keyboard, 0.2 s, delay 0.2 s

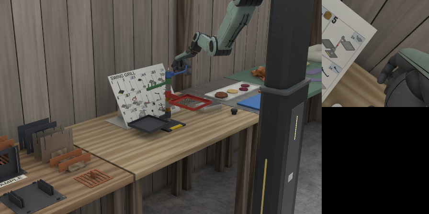R 126 692 2562, 0 100 0, -72 0 70, 31, tips 21 21 131, 22 91 132, 8 52 90, -13 48 80. Base. Camera 887, 0 33 94, 100 0 0

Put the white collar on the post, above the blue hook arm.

> f18
